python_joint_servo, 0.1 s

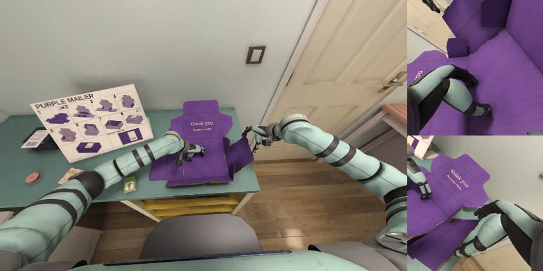R joints 24 62 -29 122 73 -73 62, 426 -221 155, -5 21 -98, 97 25 1, 76, tips 13 -5 104, 18 84 106, 3 85 105. L joints 42 28 -56 87 72 -59 3, 442 15 14, 0 0 -100, -41 91 0, 49, tips 13 -8 104, 18 -70 105, 4 -70 105. Torso joints 349. Base. Head -3 49. Camera 84 -6 625, 64 -3 -77, -5 -100 0
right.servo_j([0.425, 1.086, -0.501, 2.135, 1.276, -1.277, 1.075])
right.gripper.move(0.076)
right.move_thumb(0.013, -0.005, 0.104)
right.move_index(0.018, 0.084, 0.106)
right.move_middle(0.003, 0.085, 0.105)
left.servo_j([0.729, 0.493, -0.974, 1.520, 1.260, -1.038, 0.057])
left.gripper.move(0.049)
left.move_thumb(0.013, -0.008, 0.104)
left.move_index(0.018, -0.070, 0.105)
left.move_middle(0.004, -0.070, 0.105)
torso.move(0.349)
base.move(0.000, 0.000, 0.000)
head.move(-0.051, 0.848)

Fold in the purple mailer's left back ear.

right.servo_j([0.533, 1.077, -0.558, 2.150, 1.372, -1.323, 0.936])
right.gripper.move(0.069)
right.move_thumb(0.013, 0.000, 0.104)
right.move_index(0.018, 0.080, 0.105)
right.move_middle(0.003, 0.081, 0.105)
left.servo_j([0.720, 0.485, -0.979, 1.500, 1.251, -1.023, 0.040])
left.gripper.move(0.055)
left.move_thumb(0.012, -0.006, 0.105)
left.move_index(0.018, -0.072, 0.105)
left.move_middle(0.003, -0.073, 0.105)
